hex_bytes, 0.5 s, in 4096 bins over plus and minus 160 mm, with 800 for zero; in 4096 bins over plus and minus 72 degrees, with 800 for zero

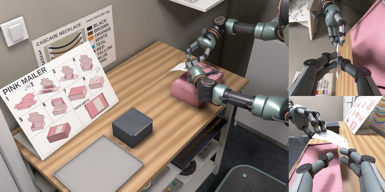R 208 794 1178, -64 36 -68, -73 0 68, 13, tips 0 -16 146, 12 14 147, -12 15 147. L 188 768 1080, -12 24 96, 26 94 -20, 0, tips 0 7 146, 12 -5 146, -12 -5 145. Base. Camera 927, -1 65 76, 100 1 0

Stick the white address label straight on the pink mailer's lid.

80380E8047FD809801E4E80080080080080080080080080083A7F284D7F48027EDFEF800800800800800800800800800800800800
